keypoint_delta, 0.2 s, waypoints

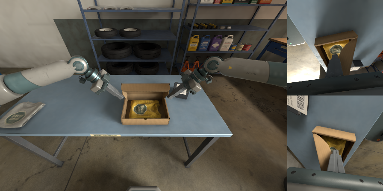R 155 418 450, -57 82 9, 0 11 -99, 0. L -134 417 449, 57 82 9, -1 -11 99, 0. Base. Head 0 42. Camera 581, 0 67 74, 100 0 0

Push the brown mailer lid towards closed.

R499521477500493527500499519 L501521476499492529499500521 B500500500
